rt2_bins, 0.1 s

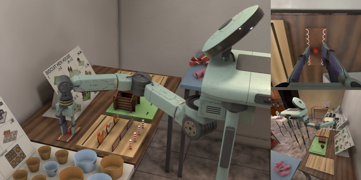R 844 27 27, 0 0 -100, 100 0 0, 36. Base. Camera 100 1206 926, 29 -85 -45, -95 -33 1

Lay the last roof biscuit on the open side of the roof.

0 128 128 128 128 128 128 179 128 128 128
